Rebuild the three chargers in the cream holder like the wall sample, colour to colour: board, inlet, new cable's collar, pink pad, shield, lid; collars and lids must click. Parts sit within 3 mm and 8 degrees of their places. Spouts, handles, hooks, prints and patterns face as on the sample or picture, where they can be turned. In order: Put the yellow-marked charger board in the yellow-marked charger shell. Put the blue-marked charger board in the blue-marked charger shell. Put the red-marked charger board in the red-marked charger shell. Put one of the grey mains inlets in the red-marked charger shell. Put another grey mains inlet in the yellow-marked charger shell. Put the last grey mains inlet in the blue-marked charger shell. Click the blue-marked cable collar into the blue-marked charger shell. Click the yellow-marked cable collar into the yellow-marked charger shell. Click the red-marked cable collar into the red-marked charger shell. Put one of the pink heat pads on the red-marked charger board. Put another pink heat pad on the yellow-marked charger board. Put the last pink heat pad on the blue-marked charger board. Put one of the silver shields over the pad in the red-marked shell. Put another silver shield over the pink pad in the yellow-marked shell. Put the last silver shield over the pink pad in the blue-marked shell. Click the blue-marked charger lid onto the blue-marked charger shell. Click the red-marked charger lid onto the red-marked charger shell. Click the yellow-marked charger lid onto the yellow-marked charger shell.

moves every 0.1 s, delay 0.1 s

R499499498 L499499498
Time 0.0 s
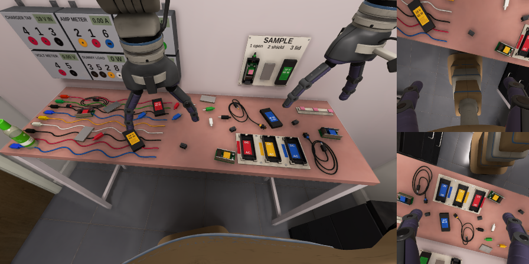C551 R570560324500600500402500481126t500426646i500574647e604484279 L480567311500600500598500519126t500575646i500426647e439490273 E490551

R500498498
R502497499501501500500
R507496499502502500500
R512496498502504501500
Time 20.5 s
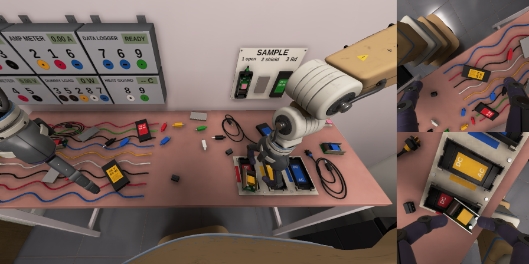C551 R547616304496600502544503410043t500469630i500529631e594518312 L432582287500600500413500549126t500575646i500426647e387496258 E490551

R499501497504457512500
R500502497503456512500e539516483
R500502499502462511500
R499501499501469509500
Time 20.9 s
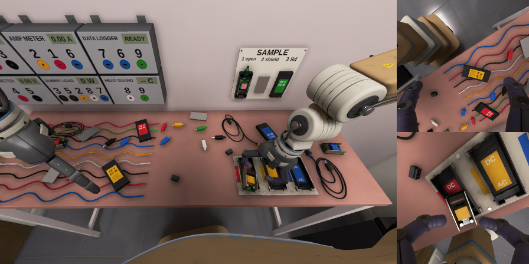C551 R546617303480598501585518451046t500468630i500531631e607524307 L431582287500600500413500549126t500575646i500426647e387496258 E490551

R498502499500480506500
R498503498500490502500
R499502498
R499500499
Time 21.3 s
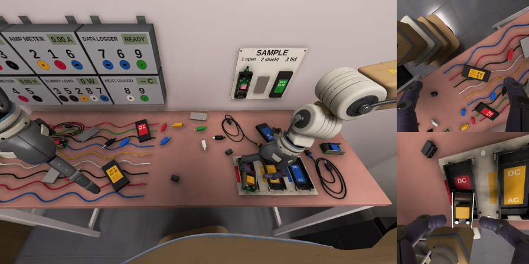C551 R545618303472596493594526480046t500469630i500531631e613528304 L431582287500600500413500549126t500575646i500426647e387496258 E490551

hold
hold
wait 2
R499499498
hold
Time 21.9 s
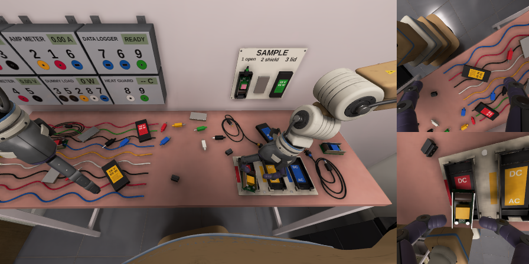C551 R545619303472596493595526480046t500469630i500531631e613528304 L431582287500600500413500549126t500575646i500426647e387496258 E490551

hold
hold
R498503498500500501500
R497507497
R497510498
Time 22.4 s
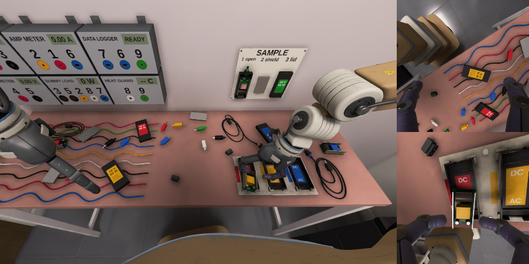C551 R544620302472596493594526481046t500469630i500531631e613529304 L431582287500600500413500549126t500575646i500426647e387496258 E490551

R497511498
R497509498
R498505498
R499502499
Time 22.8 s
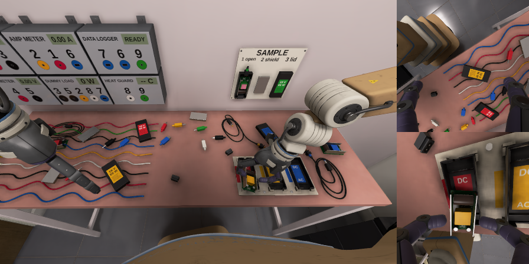C551 R543624302472596493594527480046t500469630i500531631e611532306 L431582287500600500413500549126t500575646i500426647e387496258 E490551

hold
hold
Rt500503500i500495500
hold
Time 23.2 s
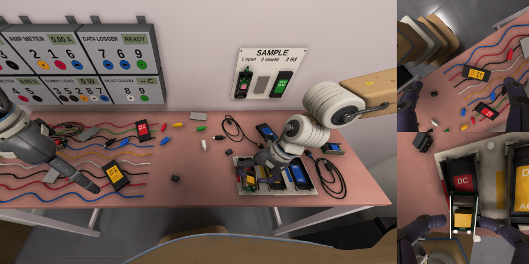C551 R543625302471596493594527480046t500469630i500531631e611533306 L431582287500600500413500549126t500575646i500426647e387496258 E490551

Ri500495500
Rt500506500i500495500
Ri500495500
Ri500495500
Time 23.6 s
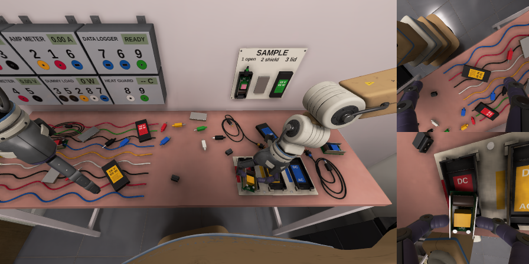C551 R543625302471596493594527480036t500473630i500526631e611533306 L431582287500600500413500549126t500575646i500426647e387496258 E490551

Rt500499499i500497499
Rt500501498i500494497
Rt500504497i500491495
Ri500492496
Rt500504499i500495499
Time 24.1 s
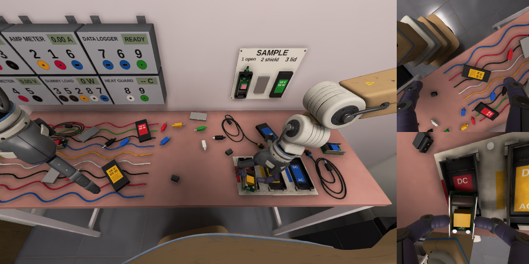C551 R543625302471596493594527480034t500473630i500524630e611533306 L431582287500600500413500549126t500575646i500426647e387496258 E490551

hold
hold
R500493498
R500487499
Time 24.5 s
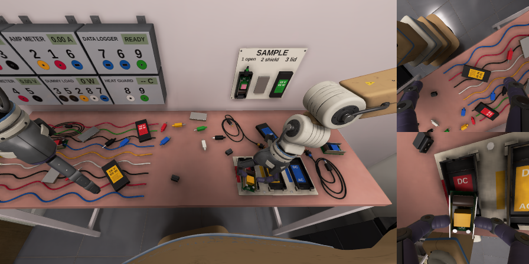C551 R543625302471596493594527480033t500474630i500524630e611532306 L431582287500600500413500549126t500575646i500426647e387496258 E490551

R500484499500504499500t500504499i500494498
R502486499500510499500t500505498i500493497
R505488500500521498500e503489496
R508490501500530497500t500506498i500491497e499489498
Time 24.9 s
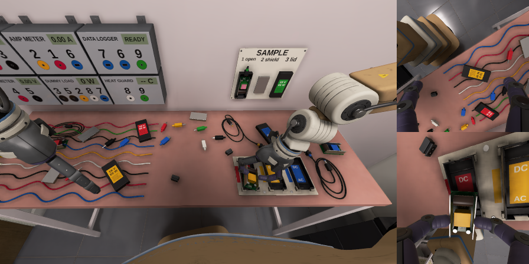C551 R543620302472596495593526474033t500474630i500523630e612529305 L432582287500600500413500549126t500575646i500426647e387496258 E490551

R507493500500528497500e499492500
R505496500500521498500e494492502
R503498500499517498500e481469504
R503498501499516498500e466446504
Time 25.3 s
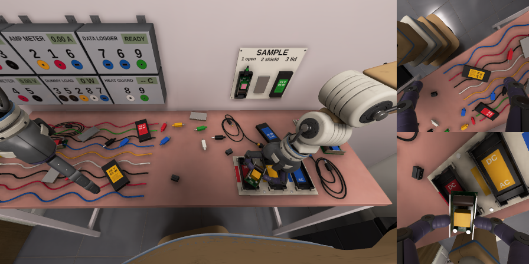C551 R546617303475597505577523441032t500474631i500523630e612525304 L431582287500600500413500549126t500575646i500426647e387496258 E490551

R504497502500512499500e472457499
Re489483498
R502499499
hold
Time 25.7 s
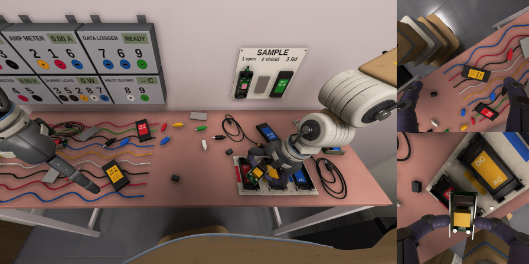C551 R548616304478597509566522428032t500474631i500523630e602509304 L432582287500600500413500549126t500575646i500426647e388496258 E490551

hold
R501499499499505499500
R502500500498511499500
R502500501499514499500
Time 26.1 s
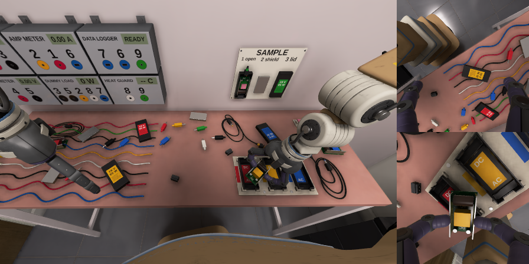C551 R548617304478597508565521427032t500474631i500523630e601509305 L431582287500600500413500549126t500575646i500426647e387496258 E490551

R503500501499513499500
hold
R501499499500502500500
hold
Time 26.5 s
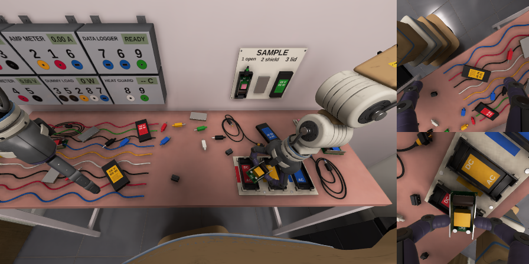C551 R549617305481598510552519416032t500474631i500523630e600509305 L432582287500600500413500549126t500575646i500426647e387496258 E490551

hold
R501499500499506500500
R502500500499511499500
R503500500499513499500
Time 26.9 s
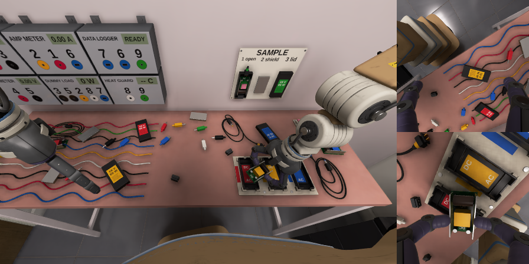C551 R550618305481598510546518413032t500474631i500523630e600509305 L431582287500600500413500549126t500575646i500426647e387496258 E490551

R503500500499514499500
R503500500499514499500
R503500500499513499500
R503500500499513499500
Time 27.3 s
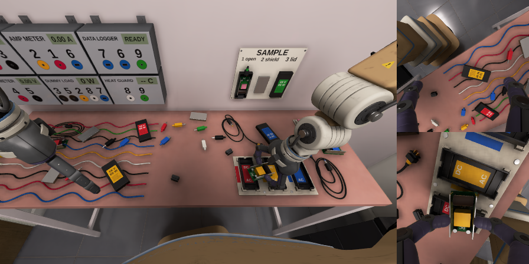C551 R551618306485598512528516405032t500474631i500523630e597508306 L432582287500600500413500549126t500575646i500426647e387496258 E490551

R504500500499513499500
R504500499499513499500
R503500499499513500500
R503499499499513500500
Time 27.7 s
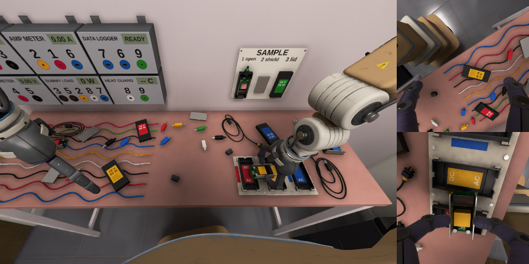C551 R553619306489599513509514401032t500474631i500523630e595508307 L432582287500600500413500549126t500575646i500426647e387496258 E490551

R504499500499514499500
R503500499499514499500e498504503
R503500499499513499500e503509503
R504500500499513499500t500507496e504510502
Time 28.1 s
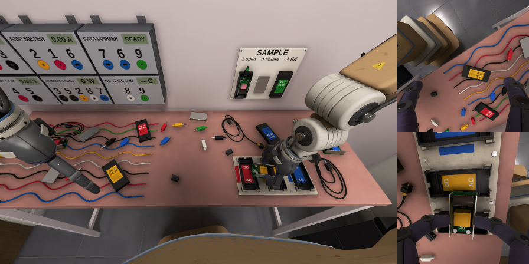C551 R554619306492599513489512401032t500474631i500523630e594508308 L432582287500600500413500549126t500575646i500426647e387496258 E490551

R504500500499513499500e504510502
R503500500499513499500e504510503
R503499500500513499500e504510503
R503500500500513499500e504510503
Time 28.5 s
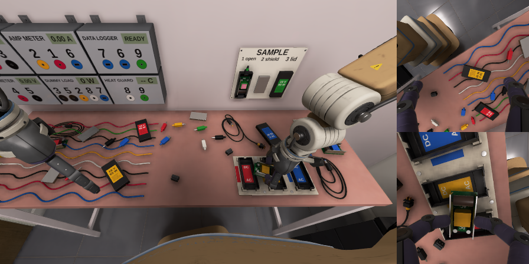C551 R556620307496599513470511405032t500474630i500523631e596512309 L432581287500600500413500549126t500575646i500426647e387496258 E490551

R503500500499513499500e504510503
R503500500499513499500e504510503
R503500499499513500500e504510501
R503500499499514500500e505511501
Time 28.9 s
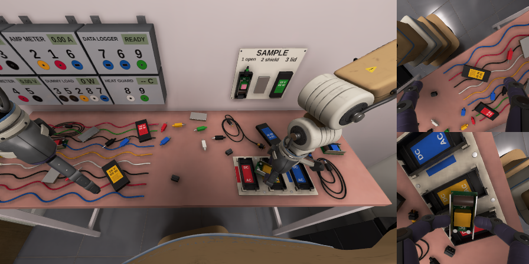C551 R557620307500599512452510413032t500474630i500523631e598517310 L432582287500600500413500549126t500575646i500426647e387496258 E490551

R503500500499514499500e504511502
R503500500499513499500
R504500500499513499500
R503500500499513499500
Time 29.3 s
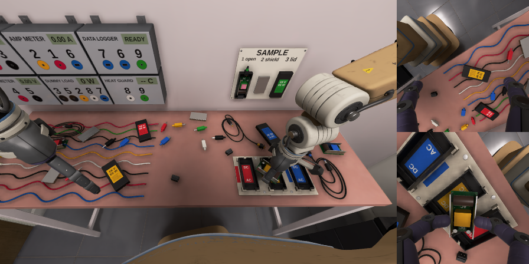C551 R559621308503600510435509424032t500474630i500523631e599521310 L432582287500600500413500549126t500575646i500426647e387496258 E490551

R503500500499513499500
R503499500499513499500
R504499500499513499500
R504500500499513499500
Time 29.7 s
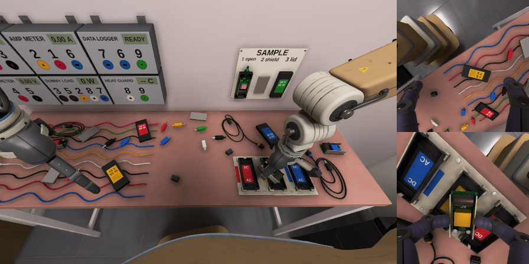C551 R560621308506600507422509438032t500474630i500523631e599521310 L432582287500600500413500549126t500575646i500426647e387496258 E490551

R503500500499513500500
R503500500499513500500
R503500500499514499500
R503500500499514499500
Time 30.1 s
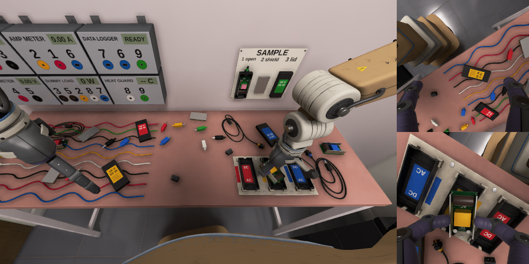C551 R562622308507600504411508455032t500474630i500523631e600522310 L432582287500600500413500549126t500575646i500426647e387496258 E490551

R503499500499513499500
R504499500499513499500
R504500500499513499500
R503500500499513500500e501499499
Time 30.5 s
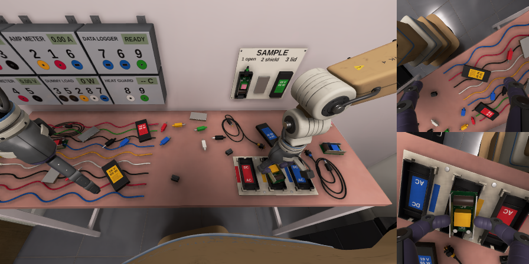C551 R563622309509600500404509474032t500474630i500523631e600522310 L432582287500600500413500549126t500575646i500426647e387496258 E490551

R503500500499513500500
R503500500499513499500
R503500500499512499500
R502500500500508500500
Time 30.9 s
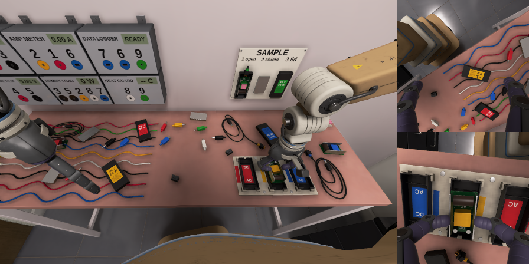C551 R565623309510599497401510493032t500474630i500523631e601522310 L432582287500600500413500549126t500575646i500426647e387496258 E490551

R501500499
R500501498
R500501498
R500500499
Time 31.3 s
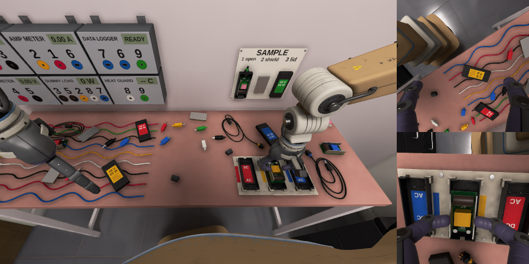C551 R565624309509599496400509498032t500474630i500523631e602523310 L432582287500600500413500549126t500575646i500426647e387496258 E490551

hold
hold
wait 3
R500501499500500502500
R500504500500500503500e509509497
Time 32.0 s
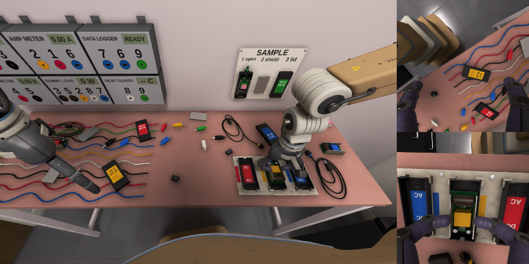C551 R565624310509600496400509498032t500474630i500523631e602523310 L432582287500600500413500549126t500575646i500426647e387496258 E490551

R500503500e509510498
R500501499500500501500e505508499
R499502498
R500503499t500505498i500493498
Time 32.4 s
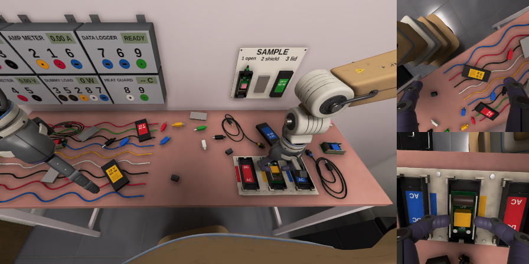C551 R565626310506600496400506498032t500474630i500523631e605526309 L431581287500600500413500549126t500575646i500426647e387496258 E490551

Rt500502499i500498499
R500500499t500499500i500501500
Rt500497500i500503500
Rt500494501i500505500
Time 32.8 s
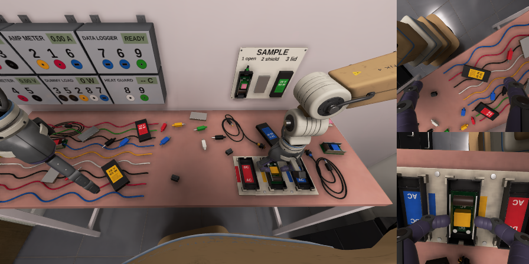C551 R565627310506600496400506498034t500474630i500524631e605527309 L432581287500600500413500549126t500575646i500426647e387496258 E490551

Rt500495500
Rt500498500i500504500
hold
hold
hold
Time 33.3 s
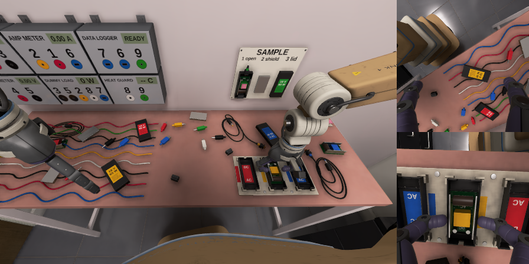C551 R565627310506600496400506498043t500469631i500529631e605527309 L432581287500600500413500549126t500575646i500426647e387496258 E490551

R500493499t500499500i500502500
R502486500
R510480504501505500500
R521477508501512500500
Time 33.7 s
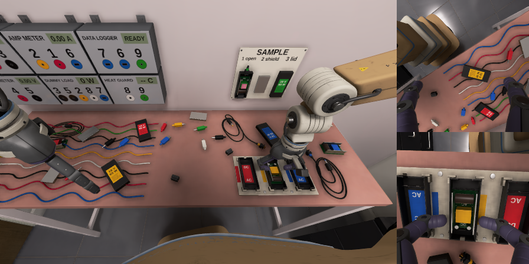C551 R566623310506600496400506499046t500469631i500531631e606526308 L432581287500600500413500549126t500575646i500426647e387496258 E490551

R535482513500521501500
R545489516501529501500
R549495517501535501500
R549497517502538500500e525507474
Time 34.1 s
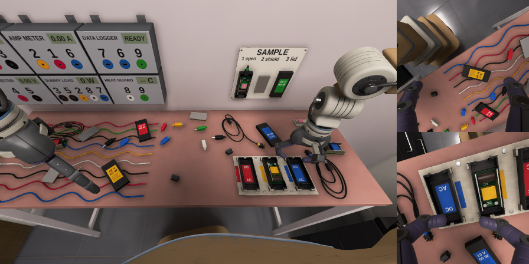C551 R582617317503600496406504533046t500469631i500531631e619524298 L431581287500600500413500549126t500575646i500426647e387496258 E490551

R548498517502539499500e518506479
R548498517502540499500e515508482
R548499517502540499500e512508485
R549499517502539499500e507505490
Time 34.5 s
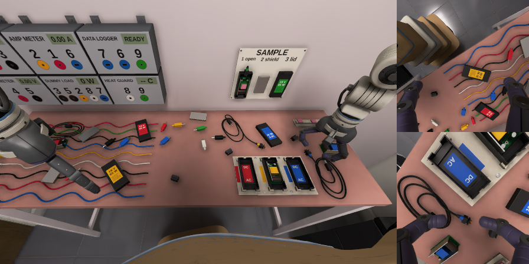C551 R603617325500600496440503580046t500469631i500531631e629529287 L431582287500600500413500549126t500575646i500426647e387496258 E490551

R547500517502537498500
R547501517502536498500
R541506516502529498500
R535511513502522498500
